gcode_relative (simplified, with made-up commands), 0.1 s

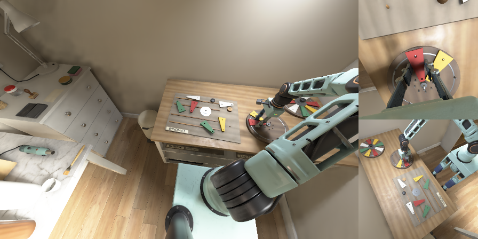R 478 -313 829, 1 0 -100, 100 4 1, 38. Base. Camera -11 145 1507, 53 8 -84, 14 -99 0

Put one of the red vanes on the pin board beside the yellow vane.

G91 G1 X-0.1 Y-0.1 Z-2.1 A0.0 B0.0 C0.0 S30.7
